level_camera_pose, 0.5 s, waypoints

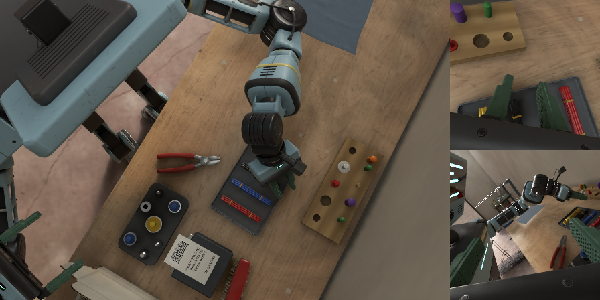R -310 738 -46, 78 7 62, 55 39 -74, 110. L 153 958 69, 33 76 -55, -84 -3 -54, 31. Camera 1055, 1 99 17, 100 -1 0
R423684239578507562555539426110 L538739267533576445416497446031

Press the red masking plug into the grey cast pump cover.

L574743273545576453430497428031
